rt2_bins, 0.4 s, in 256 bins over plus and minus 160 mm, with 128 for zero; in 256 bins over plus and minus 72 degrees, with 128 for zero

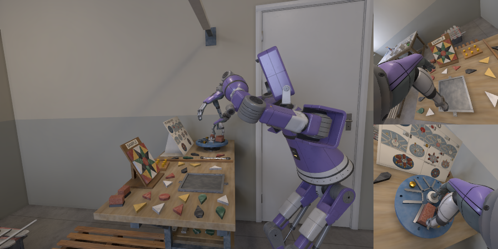R 278 -642 137, 1 0 -100, 64 -77 1, 66, tips 15 6 124, 24 87 125, 6 86 125, -10 40 66. L 478 -79 343, 0 0 -100, -100 0 0, 96, tips 15 12 123, 21 -106 124, 4 -106 125, -13 -107 122. Base. Camera 761 1049 480, -13 -98 -15, -99 14 -5

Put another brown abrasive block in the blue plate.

0 128 128 128 128 128 128 79 128 128 128 128 128 128 128 128 128 128 128 128 128 128 128 128 128 128 0 128 128 128 128 128 128 128 128 128 128 128 128 134 141 128
